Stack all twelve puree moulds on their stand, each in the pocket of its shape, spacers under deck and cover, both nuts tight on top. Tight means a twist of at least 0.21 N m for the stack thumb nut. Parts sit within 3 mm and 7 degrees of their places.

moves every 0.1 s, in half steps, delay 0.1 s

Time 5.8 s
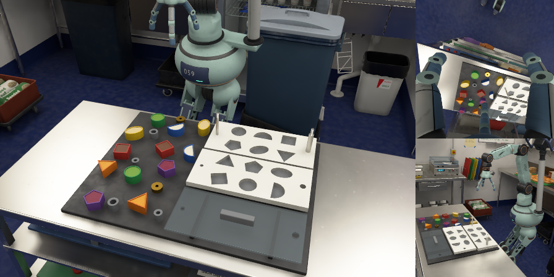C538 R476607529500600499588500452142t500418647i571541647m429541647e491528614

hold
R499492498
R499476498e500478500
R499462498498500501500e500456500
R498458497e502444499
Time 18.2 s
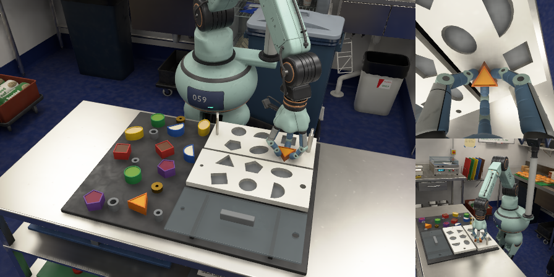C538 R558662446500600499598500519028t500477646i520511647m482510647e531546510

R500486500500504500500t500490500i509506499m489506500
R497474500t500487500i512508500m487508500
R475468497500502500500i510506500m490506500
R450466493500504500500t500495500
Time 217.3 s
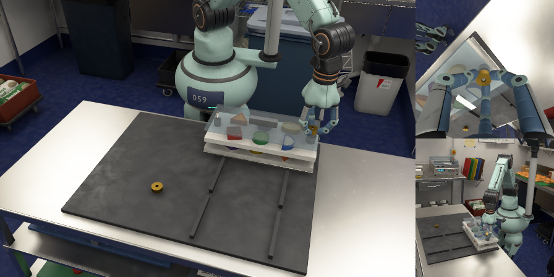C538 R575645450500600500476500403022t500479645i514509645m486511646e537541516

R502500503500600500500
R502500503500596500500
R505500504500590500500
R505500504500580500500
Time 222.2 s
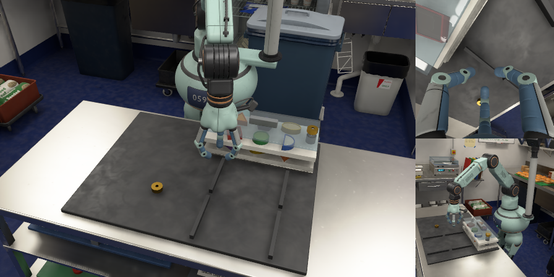C538 R504649428501600501503501400041t500472647i525514646m475514646e505547504

R398528470500418500500
R401528470500420500500
R408528470498426501500
R419528474498438501500
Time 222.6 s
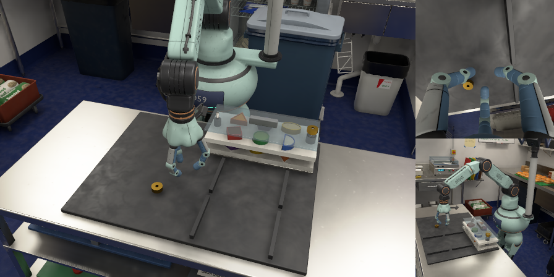C538 R482655422500600500559500419041t500472647i525514646m475514646e495557498

R438524482500458500500
R457520487500478500500
R475516491498490501500
R489510496498496501500
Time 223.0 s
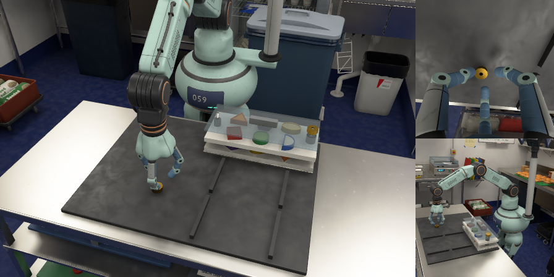C538 R470661418500600500579500439041t500472647i525514646m475514646e489564495

hold
R500502500
hold
hold
R502514499500492500500
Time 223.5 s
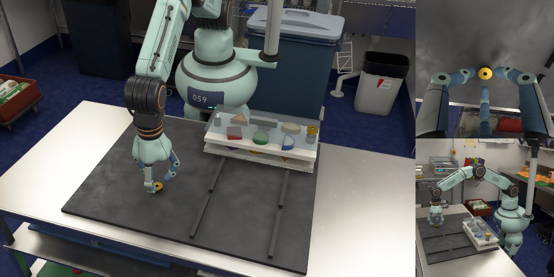C538 R469661417500600500579500439041t500472647i525514646m475514646e489565495

R503528500500486500500
R500528500
R500518500
hold
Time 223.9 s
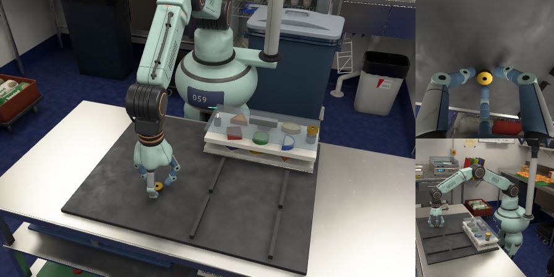C538 R469666417500600500583500444041t500472647i525514646m475514646e489567494

hold
hold
Rt500505500i496498500m504498500
hold
Rt500505500i496498500m504498500
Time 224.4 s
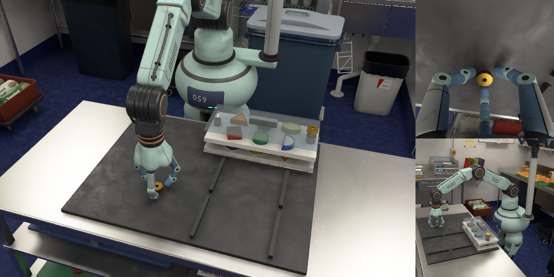C538 R469666417500600500583500444034t500476647i522513646m478513646e489567494

Rt500505500i496498500m504497500
Rt500505500i496498500m504497500
Rt500505500i496498500m504497500
Rt500499500i496498500m504498500
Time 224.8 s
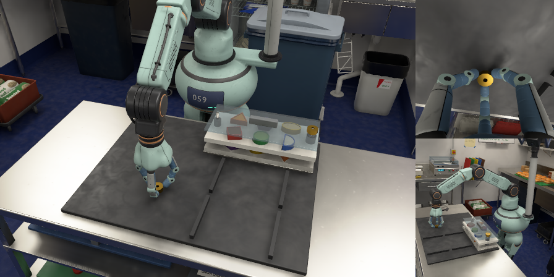C538 R469666417500600500583500444027t500479647i518511647m482511647e489567494

Rt500502499i499499499m502499499
Rt500506497i494496497m507496497
Rt500511495i489494494m511493494
Rt500512495i486492493m514492493
hold
